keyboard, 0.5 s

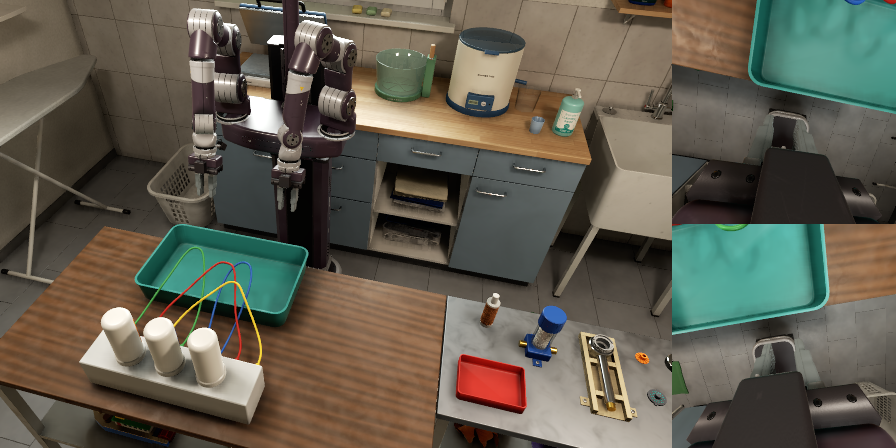R -388 954 1225, -6 97 -25, -98 0 22, 30. L -124 953 1163, -5 97 -25, -98 0 21, 30. Base. Camera 1148, 2 66 75, 100 -3 0

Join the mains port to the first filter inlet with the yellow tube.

R> f18 s1 i2 L> f18 s1 i2
